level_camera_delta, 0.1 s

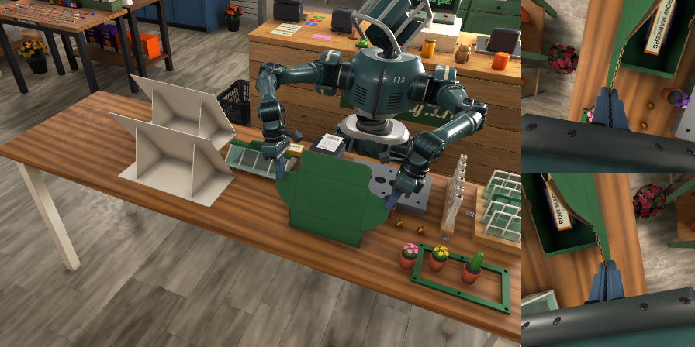R 64 765 969, 19 95 -24, -42 -15 -90, 2. L 367 764 829, -30 95 -3, 41 15 90, 2. Base. Camera 960, 0 62 79, 100 0 0

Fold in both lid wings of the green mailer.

R507502512499518497498 L505501513501481503498 B500500500
